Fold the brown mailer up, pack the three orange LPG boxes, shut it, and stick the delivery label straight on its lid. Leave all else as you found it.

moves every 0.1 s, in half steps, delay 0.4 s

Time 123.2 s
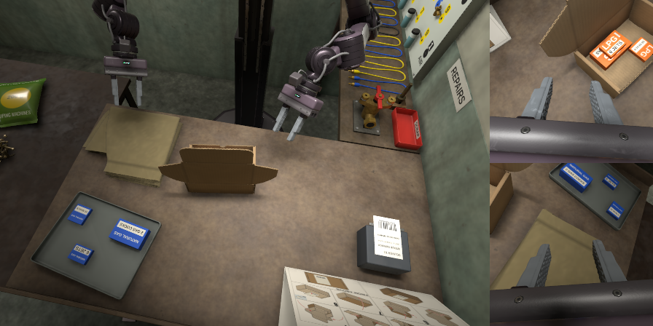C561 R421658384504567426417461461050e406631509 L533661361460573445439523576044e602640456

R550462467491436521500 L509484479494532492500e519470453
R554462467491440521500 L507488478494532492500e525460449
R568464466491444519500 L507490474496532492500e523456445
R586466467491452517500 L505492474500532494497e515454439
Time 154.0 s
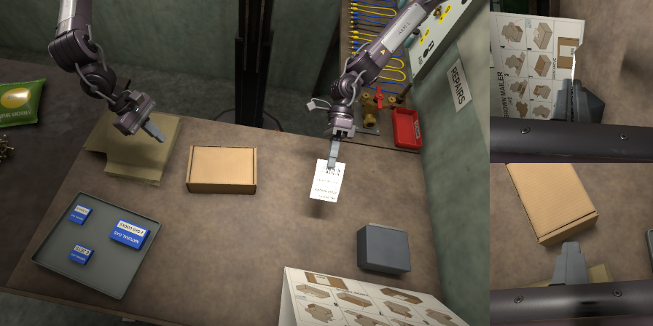C561 R447666360553582479462501407000e395600447 L556665344484550415509587549000e631600442

L411490553
L430492542
L452494531
L477496517
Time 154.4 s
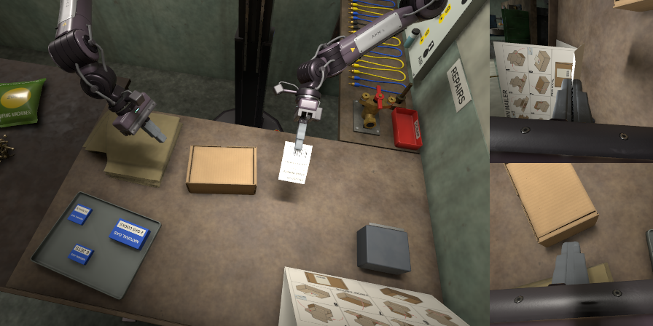C561 R447666360553582479462501407000e395600447 L537663355484550415509586549000e624612439

L494498506
hold
hold
hold
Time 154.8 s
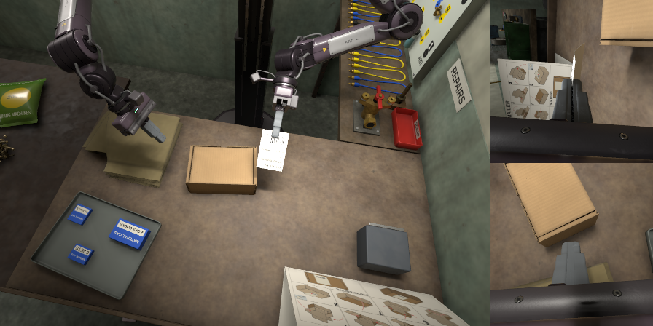C561 R447666360553582479462501407000e395600447 L526662362484550415509586549000e615621436

hold
L502500502
hold
hold
hold
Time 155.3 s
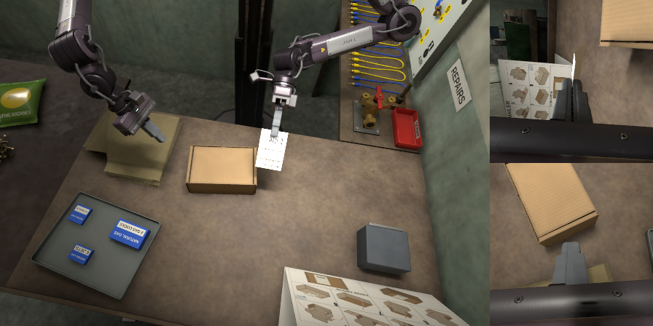C561 R447666360553582479462501407000e395600447 L526662362483550415509587549000e615621436

B500498504
B499491516
B498482533
B497474548
B497468558
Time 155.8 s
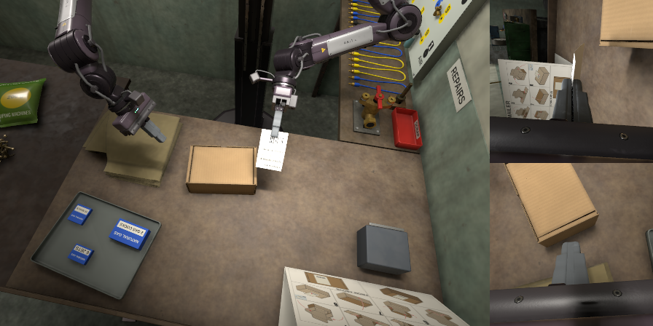C561 R447666360553582479462501407000e395600447 L526662362484550415509587549000e615621436

B497465564
B497465565
B497469560
B498474550
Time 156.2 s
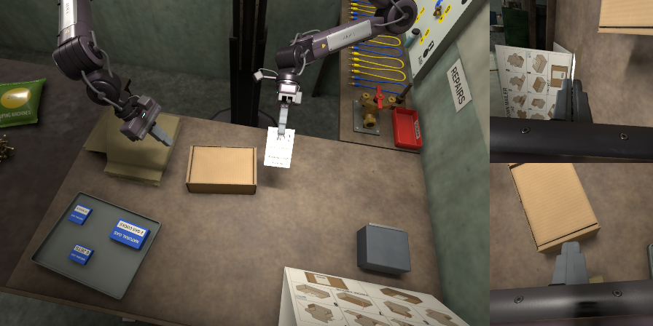C561 R455666356555582485473500404000e392600434 L533662367493550414503587550000e612621454

B499481535
B499490519
hold
hold
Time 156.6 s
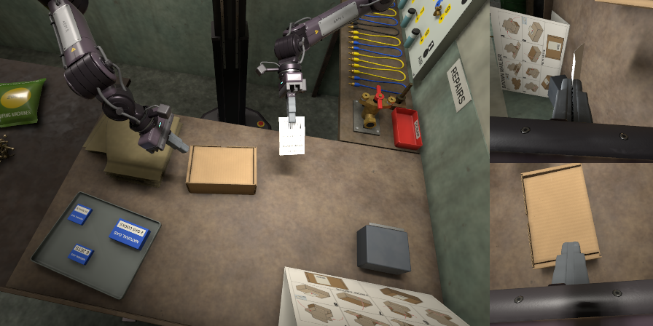C561 R468666351557582497494501400000e392600417 L543662378511550414493587550000e604621476

hold
hold
hold
hold
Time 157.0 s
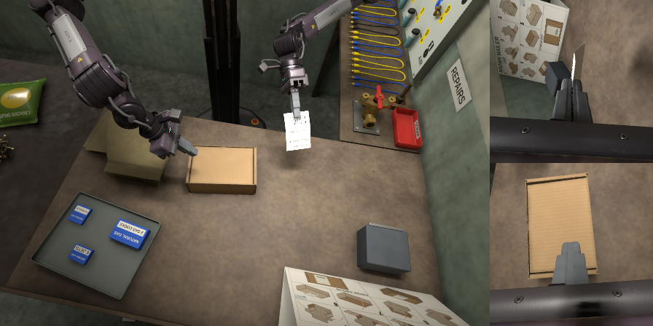C561 R471666350557582499497501400000e392600414 L545662379514550415492587549000e602621480

L472502496500502500500
L445508487498504499500
L419512477498506499500
L398514470498510499500
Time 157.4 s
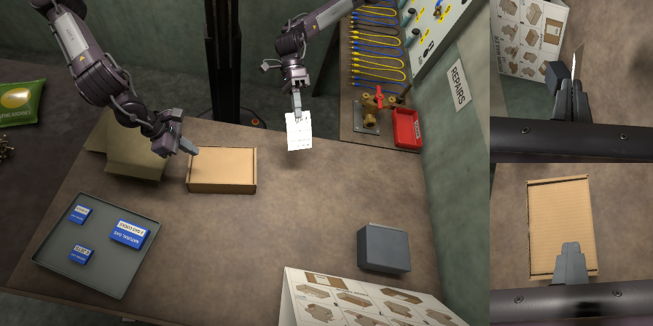C561 R471666350557582499497501400000e392600414 L545662379514550415492587549000e602621480

L388516469498510499500
L386516469498510499500e419536443
L386516469498510499500e419528445
L388516469498510499500
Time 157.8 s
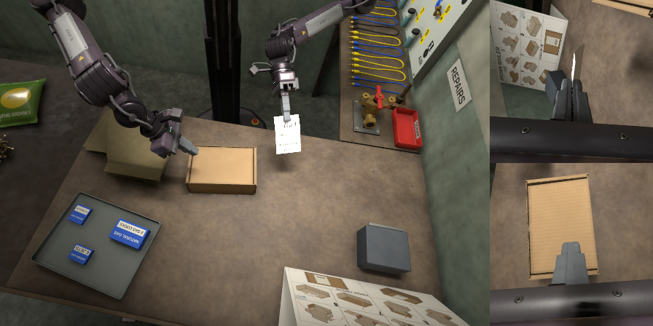C561 R471666350557582499497500400000e392600414 L531665375511549414493587549000e590631471

L391516472497510501500
L399514475497510501500
L421510479500508500500
L445506487500506500500
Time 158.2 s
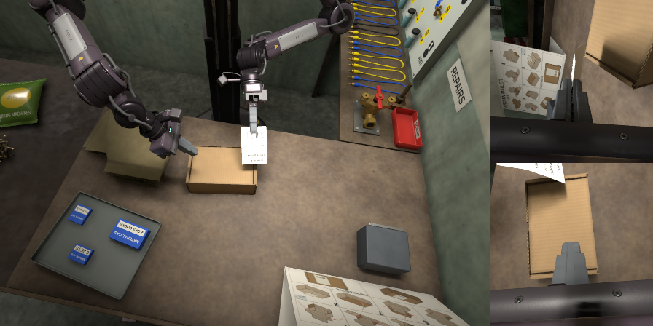C561 R471667350557582499497501400000e392600414 L502669366504548412498588548000e571638459

L475504494
L496500501
hold
hold
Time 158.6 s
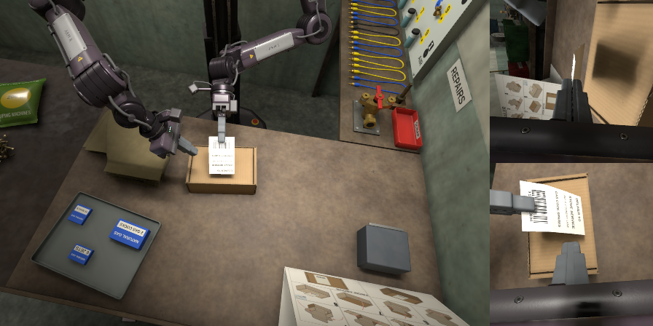C561 R470666350557582499497501400000e392600414 L485672361499547412501588547000e557640454

hold
hold
L503498503
L505498504
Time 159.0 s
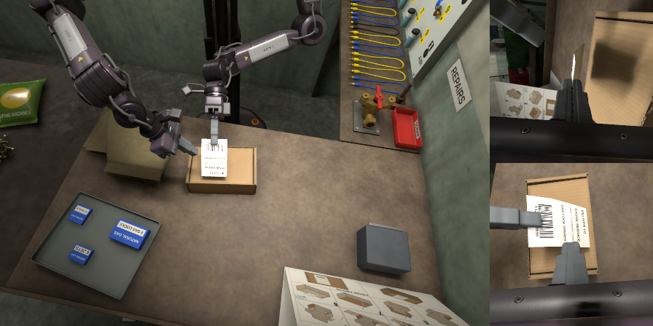C561 R471666350557582499497501400000e392600414 L483672361498547412501588547000e556640454

hold
hold
hold
L499512502
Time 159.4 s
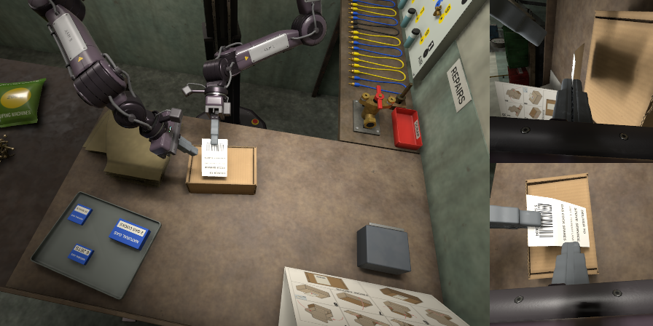C561 R471666350557582499497501400000e392600414 L483672361498547412501588547000e557640454

R503500503 L499524502
R513516498 L501524503
R525536493 L501520504
R536550490 L503526511
R542556488498500499500 L503534518
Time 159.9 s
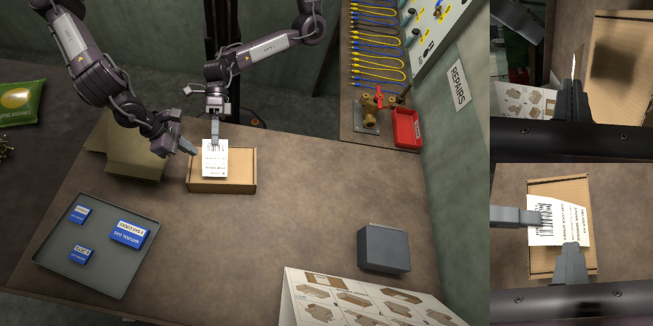C561 R471667350557582499497501400000e392600414 L483675361498547412501588547000e556641454

R538562491 L504538520
R535562496 L502536521
R529552501 L501536517
R522540503 L500534513
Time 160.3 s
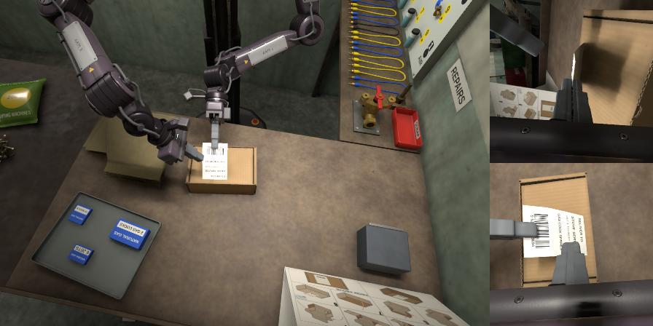C561 R478677347558582499497500400000e400605411 L483682362498547412501588547000e555642456

R511528504 L500520506
R505518504
R501512503
R501508503
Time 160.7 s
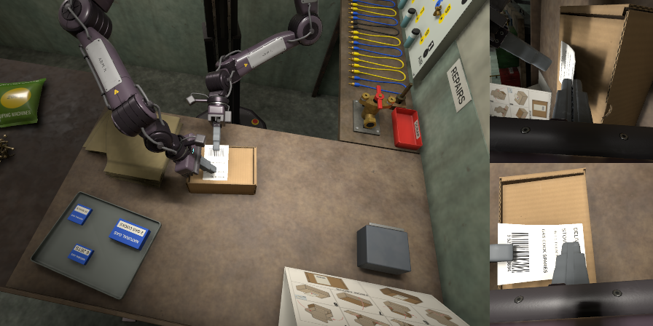C561 R484688346558582499497500400000e409609409 L483689365498547412501588547000e554643459

hold
hold
hold
hold
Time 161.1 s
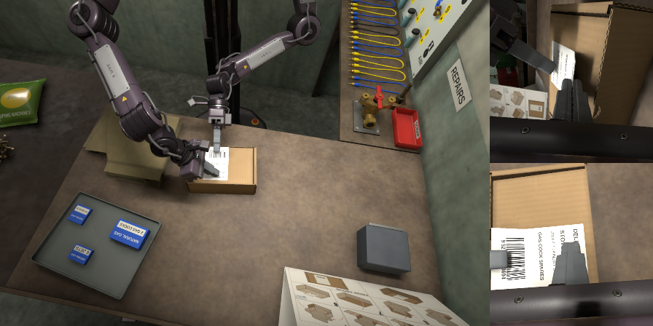C561 R484692346558582498497500400000e410610409 L483691366498547412501588547000e553644459

L501494503498502499514
L501492503
L501488504
L501488504
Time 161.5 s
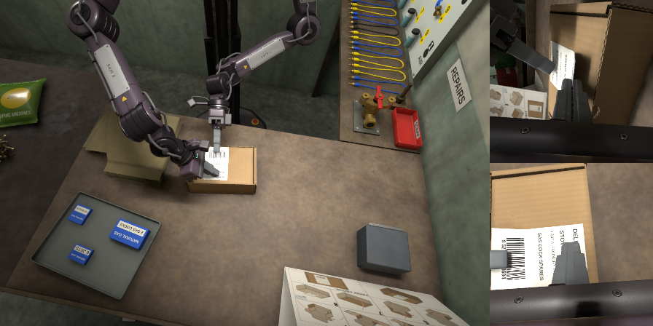C561 R484692346558581498497500400000e410610409 L483691366498548412501588548000e553644459

L500492506
L503496511
L503498516
L505498525e506498500
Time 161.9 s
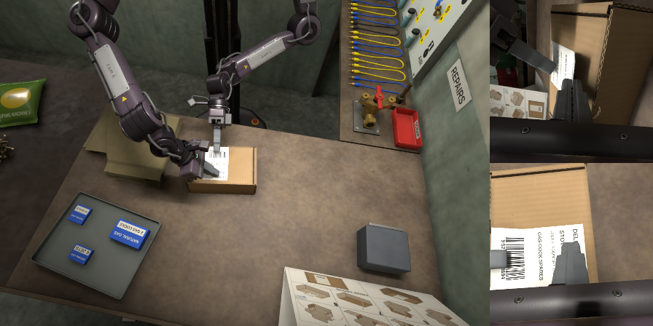C561 R484692346558581498497500400000e410610409 L483690366498547412501588547014e554643459

L504498535
L507496540502500501503
L523486534504502499500
L548476519509504499510
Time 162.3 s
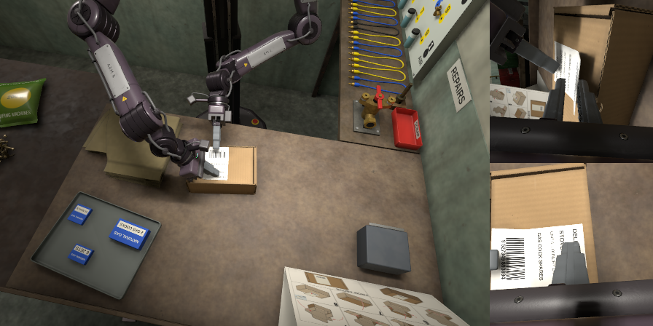C561 R484692346558581498497500400000e410610409 L483689369498547412502588547014e555643460

R501498503 L574470504515508498500
R500490506 L594464494517510499510
R502482521 L601462492519512500500
R501480536 L599462493520512498506
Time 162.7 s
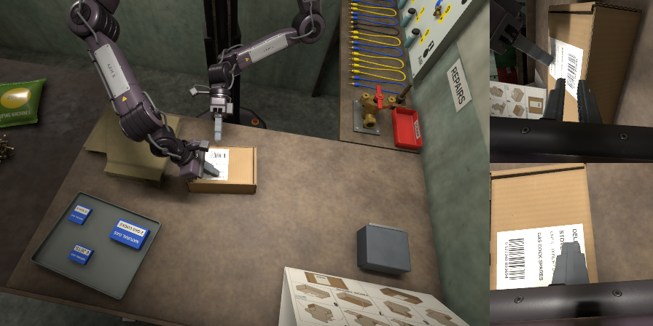C561 R484692346558581498497500400000e411610409 L488686376496550414503586550021e563643463

R499494544 L592462495518512497500
R500508542 L585466497517512499503
R500518527 L568476498515508498500
R500518508 L549484496511506499500
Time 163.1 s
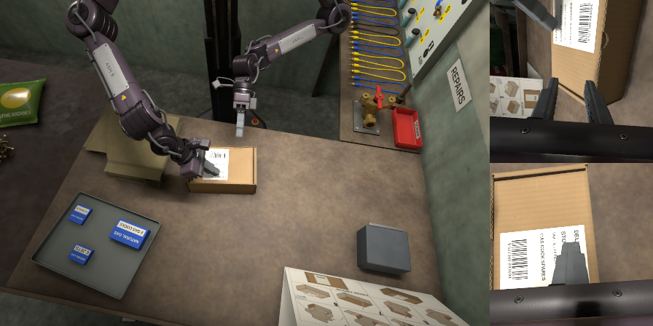C561 R485690349557582498497500400000e405610411 L507680374491561421508579560037e585635472

R500512500 L526492498
L508498500503502499500
R499496502
R499488504
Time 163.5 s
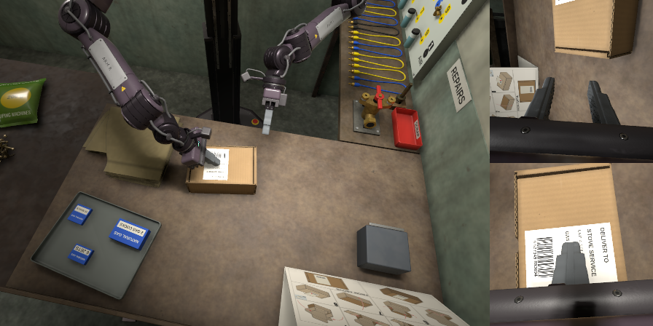C561 R485693356558582498497500400000e403613414 L525672373486570430513571569040e592632479

R500482519 L497500501
R501482538
R502494547
R501508544
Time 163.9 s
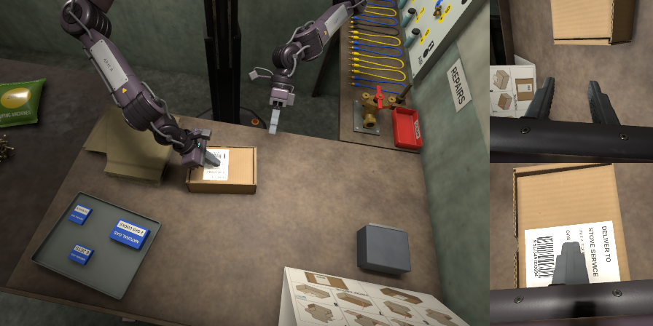C561 R485692356558582499497500400000e402612414 L526672372486571431514570570040e592632479

R500518527
R500520508
hold
hold
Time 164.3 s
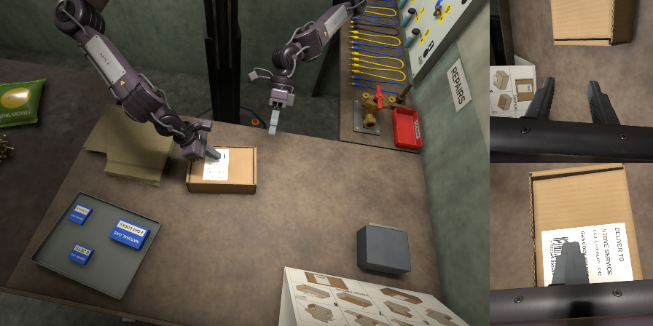C561 R485690363557582498497500400000e396614418 L526672373486571431514571569040e592632479

R501504503
hold
hold
hold
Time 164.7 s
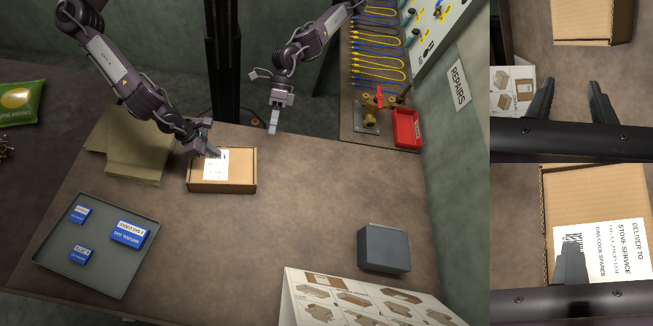C561 R485693365558582498497500400000e396614419 L526672372486571431514571569040e592632479

R499480502
R493454502500500500516
R472430502e469466499
R451418504500500500532
R439416506
R439422506500498500540
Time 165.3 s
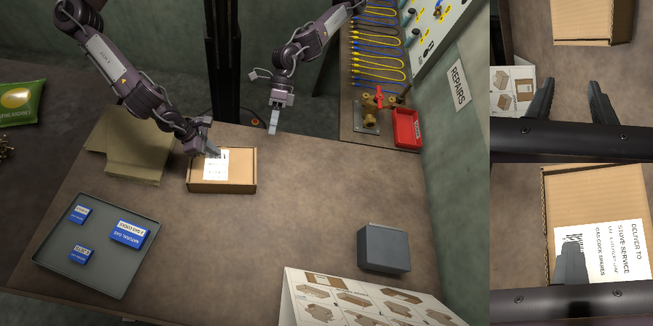C561 R484688365558582498497500400000e395613419 L526673372486571431514570569040e591632479

R451440504
R468458503
R485478502
hold
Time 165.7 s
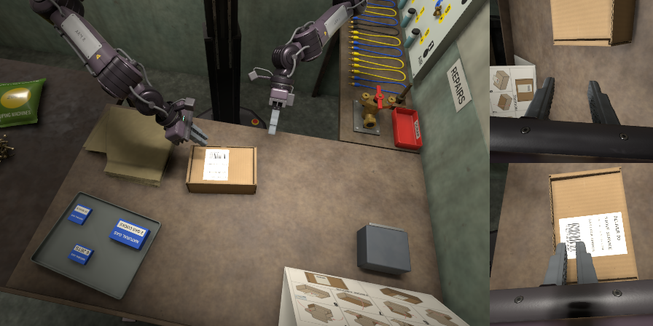C561 R471669365558582498497500400032e384604422 L526672373486571431514571569040e592632479

hold
hold
hold
hold
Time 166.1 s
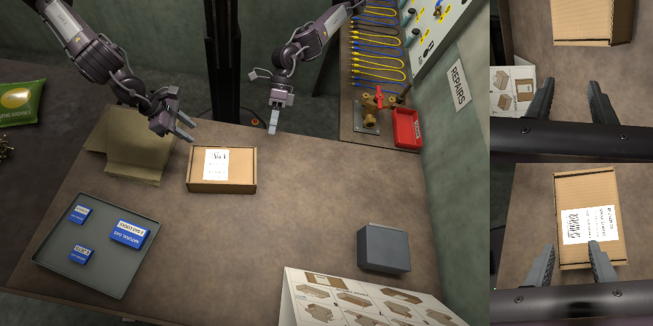C561 R468665365558582499498500400040e381601424 L526672372486571431514570569040e592632479

R503498503
hold
hold
hold
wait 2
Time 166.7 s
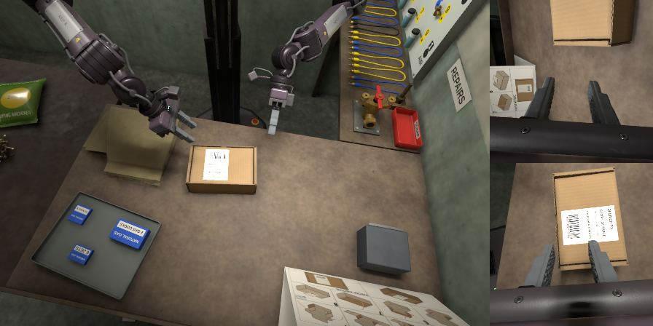C561 R468665365558582499498500400040e381601424 L526672372486571431514571569040e592632479

hold
hold
hold
hold
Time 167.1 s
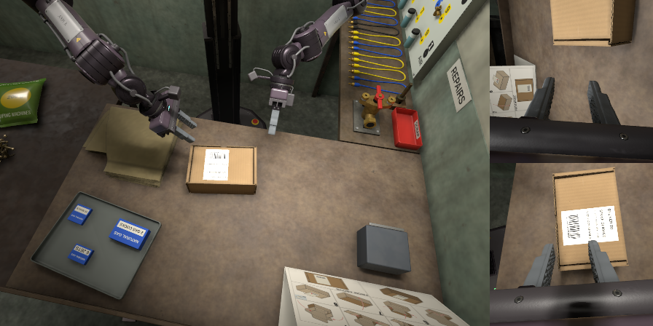C561 R468665365558582499498500400040e381601424 L526672372486571431514571569040e592632479

hold
hold
hold
hold
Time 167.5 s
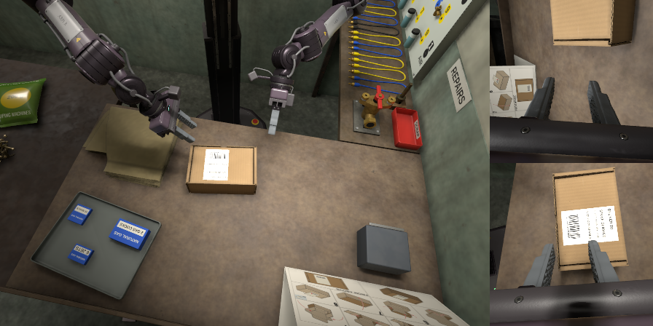C561 R468665365558582499498500400040e381601424 L526672372486571431514570569040e592632479

done
